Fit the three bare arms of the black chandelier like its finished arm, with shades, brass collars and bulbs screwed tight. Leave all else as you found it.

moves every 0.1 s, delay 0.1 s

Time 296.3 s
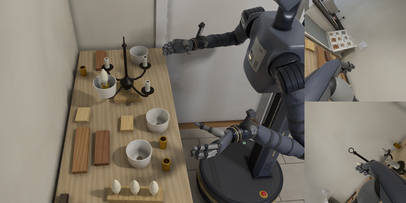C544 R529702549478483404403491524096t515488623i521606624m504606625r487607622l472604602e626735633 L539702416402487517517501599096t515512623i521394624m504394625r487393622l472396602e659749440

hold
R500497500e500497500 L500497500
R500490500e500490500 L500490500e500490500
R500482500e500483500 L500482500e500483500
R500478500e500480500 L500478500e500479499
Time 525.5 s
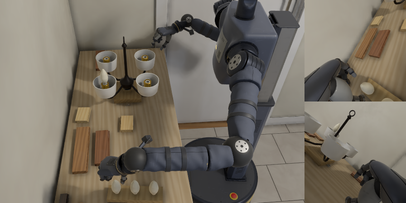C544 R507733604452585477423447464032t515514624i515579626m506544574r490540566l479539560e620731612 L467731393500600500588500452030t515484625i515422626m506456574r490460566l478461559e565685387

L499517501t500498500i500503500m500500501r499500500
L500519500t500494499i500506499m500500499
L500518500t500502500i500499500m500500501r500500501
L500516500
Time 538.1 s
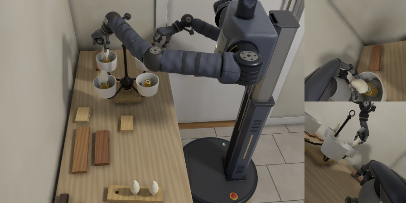C544 R507733604452585477423447464032t515514624i515579626m506544574r490540566l479539560e620730612 L441706561500600500572500431006t502467624i526437625m506455570r490458561l478459556e503664477

Lt498499500i503502500
Lt497502501i504499500
Lt497504500
Lt501505500i500496500
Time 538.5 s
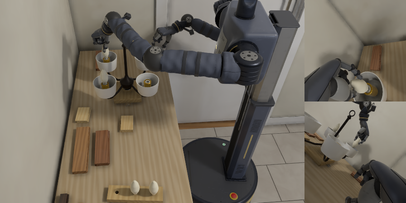C544 R507733604452585477423447464032t515514624i515579626m506544574r490540566l479539560e620730612 L441706561500600500572500431005t498466624i531438625m506455570r490458561l478459556e503664477

Lt507508500i493493500
Lt514509500i487492500
Lt515507500i485494500
Lt510500499i490500499
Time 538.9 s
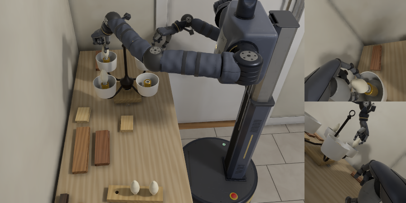C544 R507733604452585477423447464032t515514624i515579626m506544574r490540566l479539560e620730612 L441706561500600500572500431017t507475624i522431625m506455570r490458561l478459556e503664477

Lt505490498i496510498
Lt503483496i501517496
Lt499483496i503518496
Lt498484496
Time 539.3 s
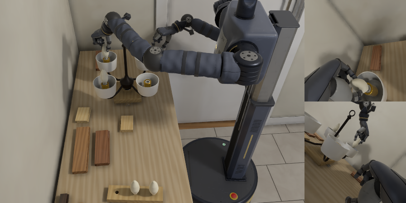C544 R507733604452585477423447464032t515514624i515579626m506544574r490540566l479539560e620730612 L441706561500600500572500431013t514472623i515433625m506455570r490458561l478459556e503664477

Lt498484496i503517495
Lt498483496i503517495
L500501499t499482496i504517495
Lt500481496i504518495
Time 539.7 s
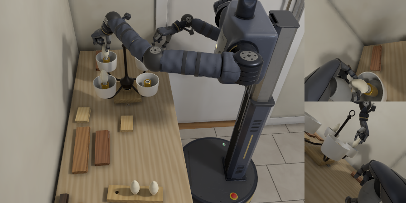C544 R507733604452585477423447464032t515514624i515579626m506544574r490540566l479539560e620730612 L441706561500600500572500431012t509472624i519434625m506455570r490458561l478459556e503664477

Lt501480496i502518494
Lt502480497i500518495
Li498518494
Lt497498501i503503500
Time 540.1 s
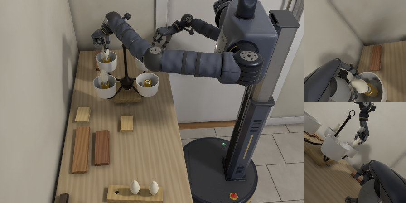C544 R507733604452585477423447464032t515514624i515579626m506544574r490540566l479539560e620730612 L441706561500600500572500431005t501466624i527438625m506455570r490458561l478459556e503664477

Lt497501500i504501499
Lt497503500i505499500
Lt499504500i502497500
Lt504507500i495494500
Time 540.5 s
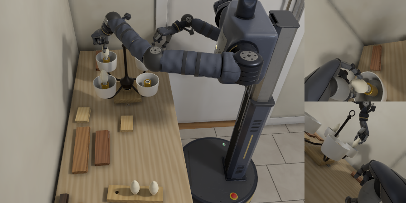C544 R507733604452585477423447464032t515514624i515579626m506544574r490540566l479539560e620730612 L441707561500600500572500431005t497467624i533438625m506455570r490458561l478459556e503664477

Lt511509500i488492500
Lt516508500i485493500
Lt513503500i489498500
Lt507494499i494506499
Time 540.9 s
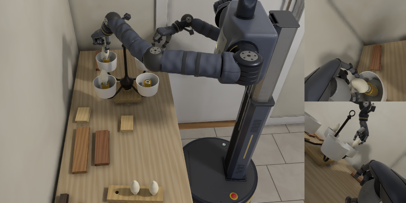C544 R507733604452585477423447464032t515514624i515579626m506544574r490540566l479539560e620730612 L441707561500600500572500431019t510476624i519429625m506455570r490458561l478459556e503664477

Lt503485497i499515497
Lt502482496i501518496
Lt498484496i502517496
Lt498484496i504517495
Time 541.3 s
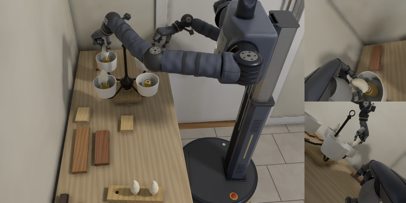C544 R507733604452585477423447464032t515514624i515579626m506544574r490540566l479539560e620730612 L441707561500600500572500431013t514472624i515433625m506455570r490458561l478459556e503664477

Lt498483495
Lt498482495i504518494
Lt499481495i504518494
Lt500480496
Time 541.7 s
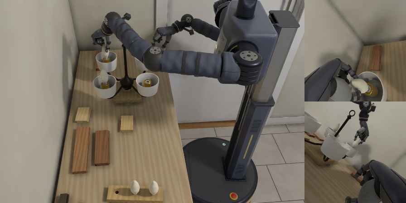C544 R507733604452585477423447464032t515514624i515579626m506544574r490540566l479539560e620730612 L441707561500600500572500431012t508471623i519434625m506455570r490458561l478459556e503664477

Lt501480497i502519495
Lt503480497
Li498518495
Lt497499500i503502499
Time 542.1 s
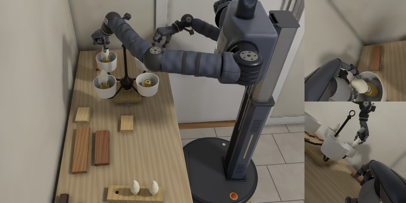C544 R507733604452585477423447464032t515514624i515579626m506544574r490540566l479539560e620730612 L441706561500600500572500431004t501466624i528438625m506455570r490458561l478459556e503664477

Lt496503500i504499499
Li503497500
Lt501506500i498495500
Lt509509500i492493500
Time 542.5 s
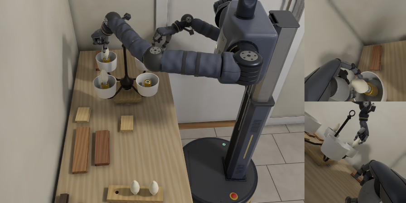C544 R507733604452585477423447464032t515514624i515579626m506544574r490540566l479539560e620730612 L441707561500600500572500431006t497467624i532437625m506455570r490458561l478459556e503664477

Lt515509500i486493500
Lt515506500i486495500
Lt509498499i491502499
Lt505489498i498511498
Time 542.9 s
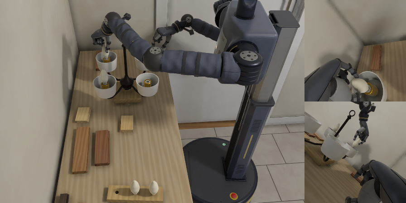C544 R507733604452585477423447464032t515514624i515579626m506544574r490540566l479539560e620730612 L441707561500600500572500431019t513476624i517429625m506455570r490458561l478459556e503664477

Lt502482496i501517496
Lt498483496i502518496
hold
Lt498484496i504517495
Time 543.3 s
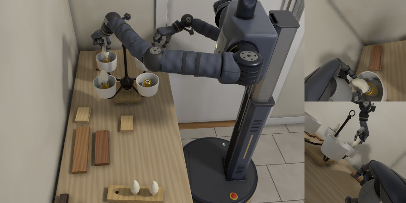C544 R507733604452585477423447464032t515514624i515579626m506544574r490540566l479539560e620730612 L441706561500600500572500431013t513472623i515433625m506455570r490458561l478459556e503664477

Lt499483496i505517495
Lt499482496i505518495
Lt499481496
Lt501481496i502519494
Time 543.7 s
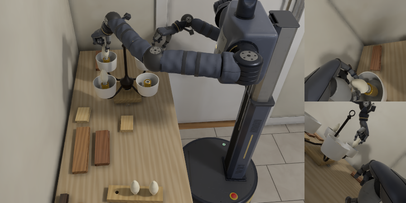C544 R507733604452585477423447464032t515514624i515579626m506544574r490540566l479539560e620730612 L441706561500600500572500431010t507470623i522435625m506455570r490458561l478459556e503664477

Lt502481497
Lt504481497i498518494
Lt497498501i502503500
Lt497502500i504500500
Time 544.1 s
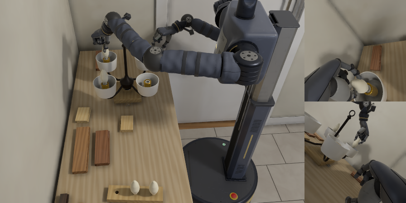C544 R507733604452585477423447464032t515514624i515579626m506544574r490540566l479539560e620730612 L441706561500600500572500431003t500465623i528438625m506455570r490458561l478459556e503664477

Lt497503500i505499500
Lt500505500i501497500
L500501500t505508500i494493500
Lt512509500i487492500
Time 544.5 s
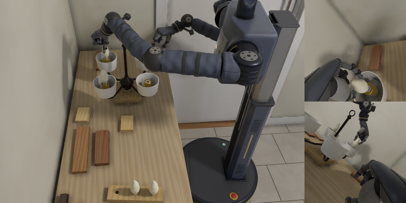C544 R506733604452585477423447464032t515514624i515579626m506544574r490540566l479539560e620730612 L441707561500600500572500431008t498469624i532436625m506455570r490458561l478459556e503664477

Lt515507500i485494500
Lt512502500i490499500
Lt507493498i496508498
Lt503484497i500516497
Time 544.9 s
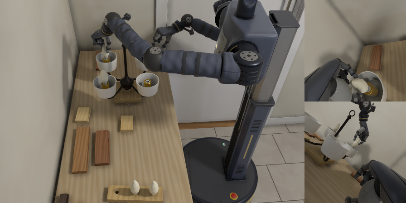C544 R507733604452585477423447464032t515514624i515579626m506544574r490540566l479539560e620730612 L441707561500600500572500431018t514476624i516430625m506455570r490458561l478459556e503664477

Lt502482496i501518496
Lt498484496i502517495
Lt498484496i503517495
Lt497483496i504517495
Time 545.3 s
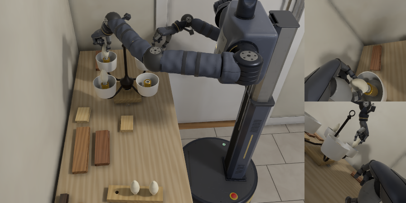C544 R507733604452585477423447464032t515514624i515579626m506544574r490540566l479539560e620730612 L441707561500600500572500431013t513472624i516433625m506455570r490458561l478459556e503664477

Lt498482496i504517495
L500500499t499481496i504518495
Lt500480496i503519494
Lt501480496i501519494
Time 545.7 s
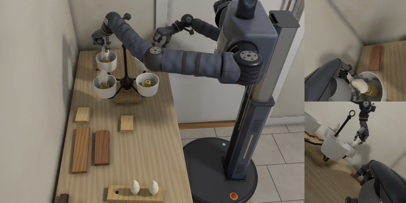C544 R507733604452585477423447464032t515514624i515579626m506544574r490540566l479539560e620730612 L441707561500600500572500431010t506470624i523435626m506455570r490458561l478459556e503664477

Lt503480497i499519494
hold
Lt497500501i503501500
Lt496504500i504498500
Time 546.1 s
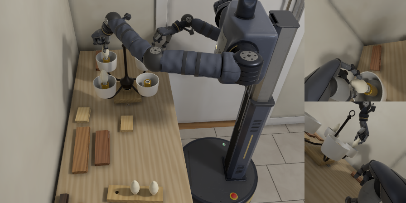C544 R507733604452585477423447464032t515514624i515579626m506544574r490540566l479539560e620730612 L441707561500600500572500431002t499464623i530440625m506455570r490458561l478459556e503664477

Lt498505500i503497500
Lt503507500i497494500
Lt511509500i490492500
Lt515508500i485492500
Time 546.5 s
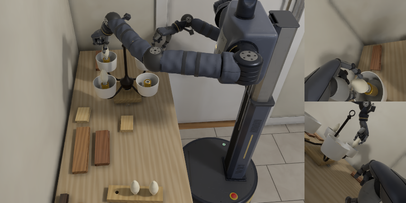C544 R506733604452585477423447464032t515514624i515579626m506544574r490540566l479539560e620730612 L441707561500600500572500431010t499470624i530435625m506455570r490458561l478459556e503664477

Lt513504500i487497500
Lt508496499i493504499
Lt504487497i498513497
Lt502482496i501518496
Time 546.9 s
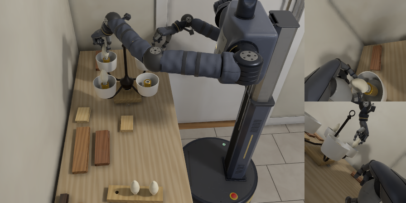C544 R507733604452585477423447464032t515514624i515579626m506544574r490540566l479539560e620730612 L441707561500600500572500431015t514474624i516432625m506455570r490458561l478459556e503664477

Lt498484496i502517496
Lt498484496i503517496
Lt498484496i504517495
Lt499483496i505517495
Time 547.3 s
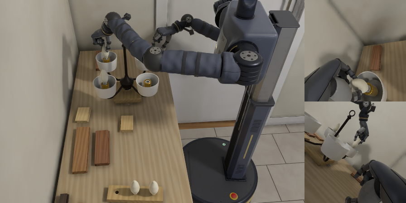C544 R507733604452585477423447464032t515514624i515579626m506544574r490540566l479539560e620730612 L441707561500600500572500431013t511472624i516434625m506455570r490458561l478459556e503664477

Lt499481496i504518495
Lt500481496i503518494
Lt501480496i501519494
Lt503480497i500519495
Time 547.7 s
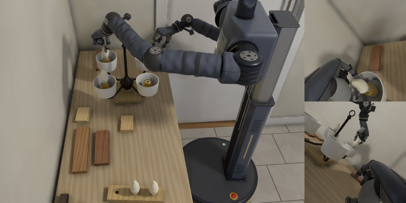C544 R507733604452585477423447464032t515514624i515579626m506544574r490540566l479539560e620730612 L441707561500600500572500431009t504469624i523436625m506455570r490458561l478459556e503664477

hold
Lt498499500i504503499
Lt496502500i505500499
Lt496503500i504498499
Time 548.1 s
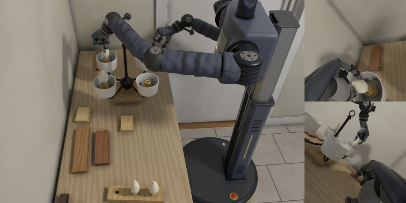C544 R507733604452585477423447464032t515514624i515579626m506544574r490540566l479539560e620730612 L441707561500600500572500431004t499465624i530439625m506455570r490458561l478459556e503664477

Lt500505500i500496500
Lt508508500i493493500
L501500500t515509500i487492500
Lt515507500i485494500
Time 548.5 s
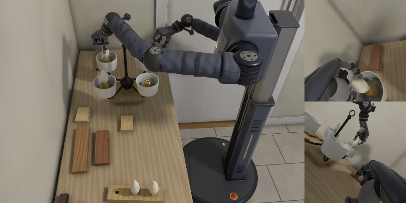C544 R507733604452585477423447464032t515514624i515579626m506544574r490540566l479539560e620730612 L441707561500600500572500431013t502472624i528433625m506455570r490458561l478459556e503664477

Lt510500500i490501500
Lt505490498i496510498
Lt503483496i501517496
Lt498483496i502518496
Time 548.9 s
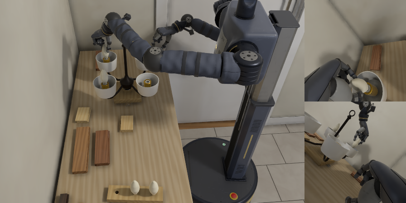C544 R507733604452585477423447464032t515514624i515579626m506544574r490540566l479539560e620730612 L441707561500600500572500431014t514473624i515432625m506455570r490458561l478459556e503664477

Li503517496
Lt498484496i504517495
Lt498483496
Lt499482495i504518494
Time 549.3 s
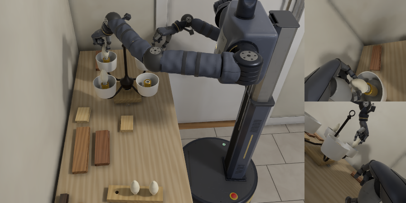C544 R507733604452585477423447464032t515514624i515579626m506544574r490540566l479539560e620730612 L441707561500600500572500431012t510472624i518434625m506455570r490458561l478459556e503664477

Lt500481496i503518495
Lt501480496i503518494
Lt502480497i500519495
Li499519495
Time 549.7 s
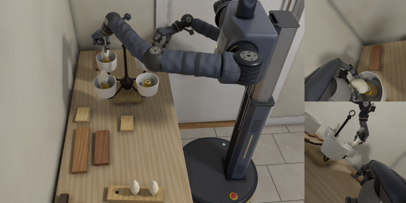C544 R507733604452585477423447464032t515514624i515579626m506544574r490540566l479539560e620730612 L441707561500600500572500431007t503468623i526436625m506455570r490458561l478459556e503664477

Lt498498501i503503500
Lt497501500i503501499
Lt496503500i503498499
Lt498504500i501497500
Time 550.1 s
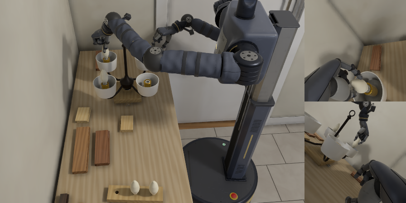C544 R507733604452585477423447464032t515514624i515579626m506544574r490540566l479539560e620730612 L441707561500600500572500431004t498466624i531439625m506455570r490458561l478459556e503664477

Lt504507500i496494500
Lt512509500i489492500
Lt516508500i485493500
Lt513503500i488498500
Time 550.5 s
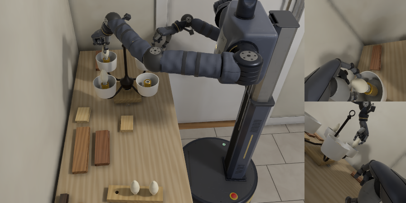C544 R507733604452585477423447464032t515514624i515579626m506544574r490540566l479539560e620730612 L441707561500600500572500431016t505474624i524431625m506455570r490458561l478459556e503664477

Lt507494499i494506499
L500500500t503485497i499515497
Lt502482496i502518496
Lt498484496i503517496
